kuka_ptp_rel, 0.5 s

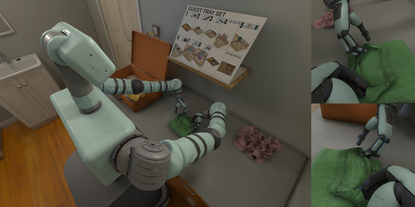R joints 60 21 -57 37 126 -88 -15, 494 -98 45, -55 0 -84, 38 89 -25, 26, tips 12 21 104, 18 58 105, 3 61 105. L joints 59 9 -36 29 105 -93 -12, 495 39 44, -54 0 -84, -38 89 25, 24, tips 13 -21 104, 17 -58 105, 3 -57 105. Torso joints 330. Base. Camera -21 -378 836, 42 55 -72, 75 -66 -7

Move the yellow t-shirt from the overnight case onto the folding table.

R: PTP_REL {A1 -0.83, A2 4.26, A3 0.18, A4 8.91, A5 -7.39, A6 9.79, A7 -2.27}
R: GRIP(29.8)
R: SET_middle({middle_x -0.3, middle_y -3.7, middle_z 0.7})
L: PTP_REL {A1 -2.04, A2 3.43, A3 -1.08, A4 9.63, A5 -5.14, A6 6.60, A7 -1.72}
L: GRIP(29.4)
L: SET_thumb({thumb_x 0.5, thumb_y 1.3, thumb_z 0.0})
